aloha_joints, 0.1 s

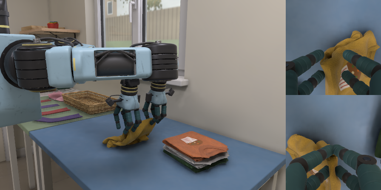R joints 93 37 -100 83 -81 76 -40, 543 -152 97, 1 15 -99, -10 -98 -15, 0, tips 18 -5 131, 19 5 132, -19 9 130, -19 -10 130. L joints 98 -19 -105 63 -77 85 164, 406 -138 98, 1 14 -99, 10 99 14, 27, tips 19 21 131, 19 -21 131, -19 -21 131, -19 21 131. Torso joints 639. Base. Camera -124 -758 392, 69 69 -21, 71 -70 1
[1.711, -0.331, -1.837, 1.103, -1.347, 1.491, 2.868, 0.24, 0.019, 0.021, 0.131, 0.019, -0.021, 0.131, -0.019, -0.021, 0.131, -0.019, 0.021, 0.131, 1.623, 0.643, -1.739, 1.446, -1.419, 1.328, -0.693, 0.00, 0.018, -0.005, 0.131, 0.019, 0.005, 0.132, -0.019, 0.009, 0.130, -0.019, -0.010, 0.130, 0.639, 0.000, 0.000, 0.000]

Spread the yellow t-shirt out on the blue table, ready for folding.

[1.711, -0.332, -1.836, 1.103, -1.347, 1.492, 2.869, 0.28, 0.019, 0.024, 0.131, 0.019, -0.024, 0.131, -0.019, -0.024, 0.131, -0.019, 0.024, 0.131, 1.623, 0.643, -1.739, 1.446, -1.419, 1.328, -0.694, 0.00, 0.018, 0.018, 0.117, 0.019, -0.030, 0.107, -0.019, -0.020, 0.111, -0.019, 0.020, 0.111, 0.639, 0.000, 0.000, 0.000]
